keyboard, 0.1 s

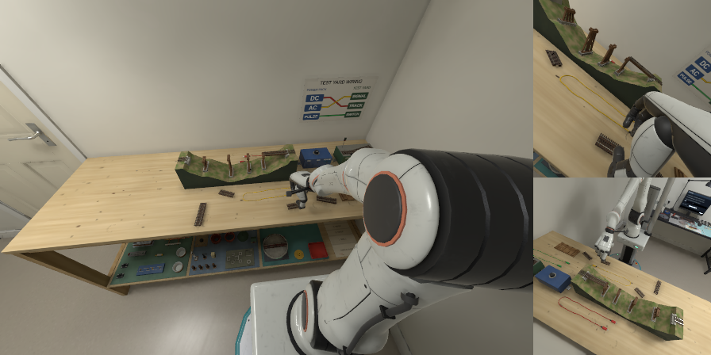R 137 663 509, 0 100 1, -21 -1 98, 26, tips 24 33 155, 24 100 157, 9 62 105, -14 57 94, -30 56 85. Base. Camera 726, 0 72 70, 100 0 0

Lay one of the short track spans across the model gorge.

> f8 s1 x1
